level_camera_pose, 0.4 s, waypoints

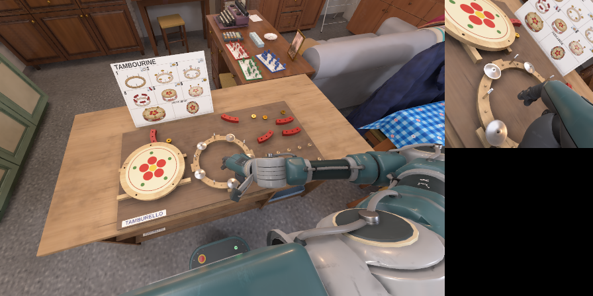R 41 576 241, 0 100 0, -65 0 76, 96, tips 16 -12 123, 23 103 125, 6 100 126, -10 40 66, -21 39 59. Base. Camera 680, 0 84 54, 100 0 0
R510644310500600500435500576096t500500500i500500500m500500500r500500500l500500500 B500500500

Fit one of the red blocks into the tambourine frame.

R512644313500600500435500576082t498511501i500491500m500494500
